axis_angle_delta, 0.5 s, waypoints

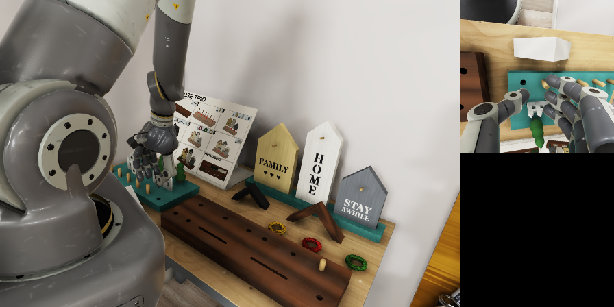R 360 405 92, -5 18 -98, -24 95 19, 26, tips 0 -26 176, 30 23 178, 0 23 178, -30 23 178. Base. Camera 41 -315 492, 60 71 -38, 78 -62 8

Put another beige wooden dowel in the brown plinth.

position: -0.9 2.7 -0.8; rotation: 0.53 -0.80 0.29 0.2; thumb: 0.0 0.0 0.0; index: 0.0 0.0 0.0; middle: 0.0 0.0 0.0; ring: 0.0 0.0 0.0
base: 0.0 0.0 0.0
